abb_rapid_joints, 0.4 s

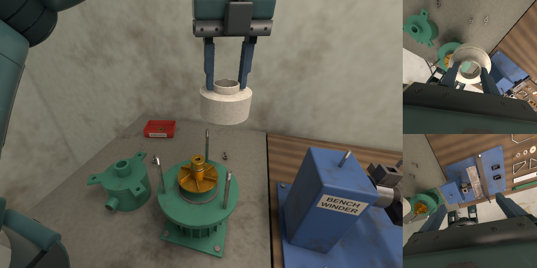R joints 152 29 -123 76 -41 107 -142, 422 -201 381, 0 0 -100, 0 -100 0, 110. L joints 130 26 -94 85 -55 106 -90, 418 103 318, 1 0 -100, 47 -88 1, 48. Torso joints 292. Base. Head 21 34. Camera 111 32 418, 77 30 -57, 36 -93 0
T_ROB_R: MoveAbsJ [151.7,29.1,-122.9,75.5,-41.2,107.0,-141.9], vmax, fine, tool0;
T_ROB_R: g_MoveTo 110.0;
T_ROB_L: MoveAbsJ [130.3,26.3,-94.4,84.9,-55.2,105.8,-90.0], vmax, fine, tool0;
T_ROB_L: g_MoveTo 48.1;
Set_torso [291.9];
Set_base [0.0,0.0,0.0];
Set_head [21.2,34.4];

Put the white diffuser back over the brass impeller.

T_ROB_R: MoveAbsJ [151.7,29.0,-122.8,75.3,-41.2,107.1,-142.0], vmax, fine, tool0;
T_ROB_L: MoveAbsJ [134.0,36.0,-92.1,104.6,-49.2,102.8,-79.4], vmax, fine, tool0;
T_ROB_L: g_MoveTo 38.2;
Set_base [0.1,0.2,0.0];
